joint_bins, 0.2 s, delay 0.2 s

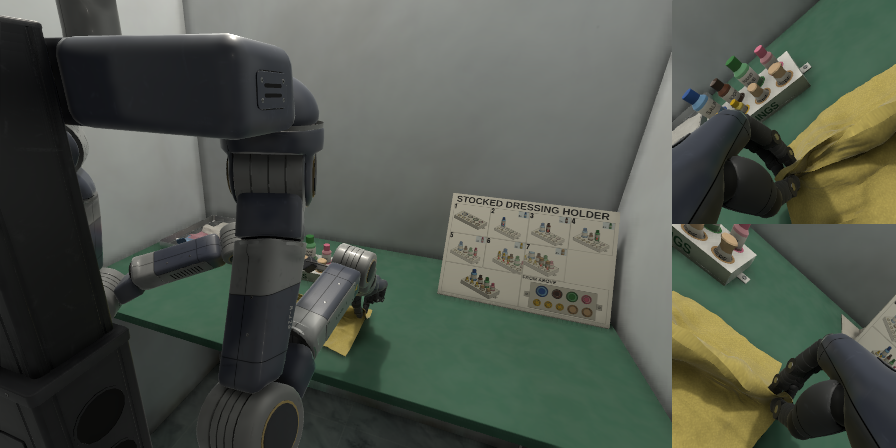R joints -21 -29 34 124 22 -55 -8, 355 -276 57, 12 0 -99, 99 -1 12, 0, tips 15 42 123, 24 53 126, 6 58 123, -10 43 56, -22 41 51. L joints -43 7 -20 101 -36 -86 59, 357 -64 56, 11 0 -99, -99 1 -11, 0, tips 17 -39 123, 24 -55 125, 6 -53 124, -10 -43 56, -22 -42 51. Torso joints 599. Base. Camera -318 -430 541, 89 29 -36, 32 -95 3

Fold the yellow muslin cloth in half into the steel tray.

129 129 133 137 133 124 127 0 128 128 128 128 128 128 128 128 128 128 128 128 128 128 128 127 130 127 136 124 123 124 0 128 128 128 128 128 128 128 128 128 128 128 128 128 128 128 128 128 128 128
